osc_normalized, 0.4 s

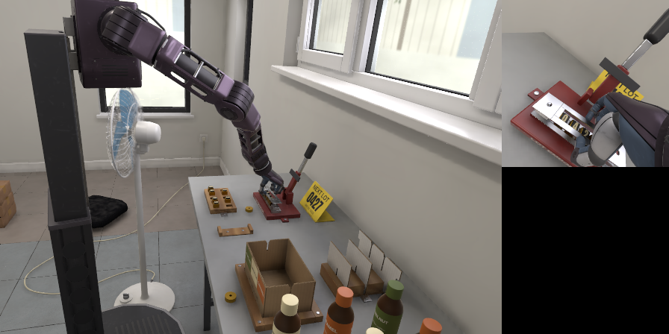R 543 -137 50, -5 10 -99, 97 -25 -7, 18, tips 13 18 91, 14 59 92, 5 38 53, -9 36 47, -19 35 42. Base. Camera -94 -1102 612, 46 81 -37, 88 -47 6

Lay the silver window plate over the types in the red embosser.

[-0.008, 0.001, -0.022, 0.000, 0.000, 0.000, 0.94, 0.000, 0.000, 0.000, 0.000, 0.000, 0.000, 0.000, 0.000, 0.000, 0.000, 0.000, 0.000, 0.000, 0.000, 0.000, 0.000, 0.000, 0.000]
